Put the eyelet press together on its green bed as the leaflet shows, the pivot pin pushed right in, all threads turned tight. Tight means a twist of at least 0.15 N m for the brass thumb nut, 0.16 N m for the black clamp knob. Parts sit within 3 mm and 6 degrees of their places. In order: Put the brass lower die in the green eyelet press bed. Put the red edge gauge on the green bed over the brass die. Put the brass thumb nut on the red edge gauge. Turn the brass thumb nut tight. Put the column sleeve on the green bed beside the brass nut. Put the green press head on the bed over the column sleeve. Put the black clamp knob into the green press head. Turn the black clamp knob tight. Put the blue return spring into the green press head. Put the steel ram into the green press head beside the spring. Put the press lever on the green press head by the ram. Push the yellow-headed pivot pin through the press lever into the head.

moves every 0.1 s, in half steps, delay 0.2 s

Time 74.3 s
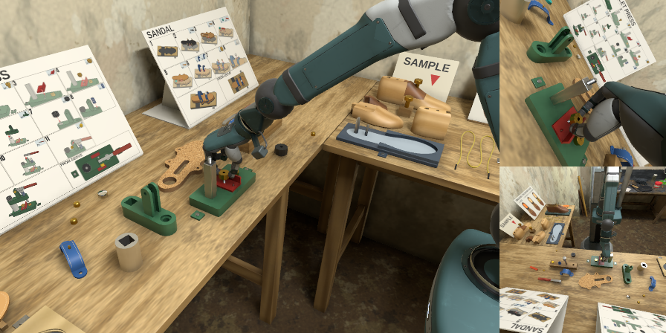C533 R494625435505598520404499528009t516528624i515561625m507545563e581524382

Rt500520494
hold
hold
hold
hold
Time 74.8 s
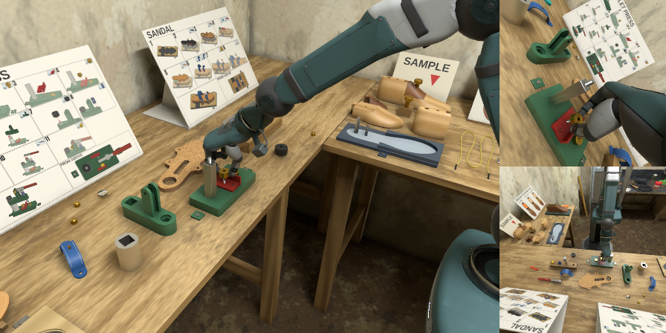C533 R494626435506598520404500528009t515528624i515561625m507545563e581524382

R500504502
R498506504
R498508504
R500508502
R502512500
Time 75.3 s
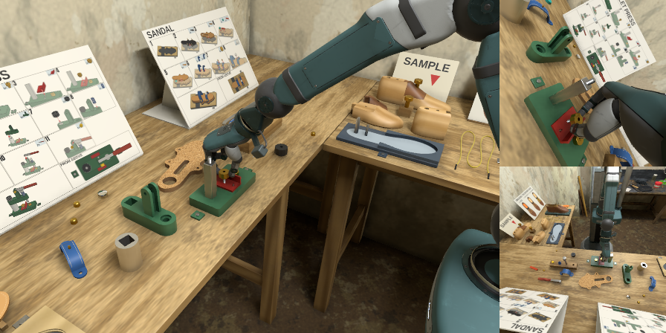C533 R493627436506598520404500528009t515528624i515561625m507545563e580524382

R500516500
R500518500
hold
hold
R500502500
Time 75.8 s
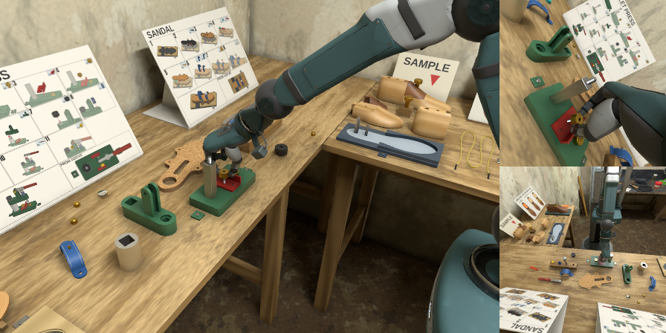C533 R493627436506598520404500528009t514529624i515561625m507545563e580524383

R500490500
R500488498
hold
hold
hold
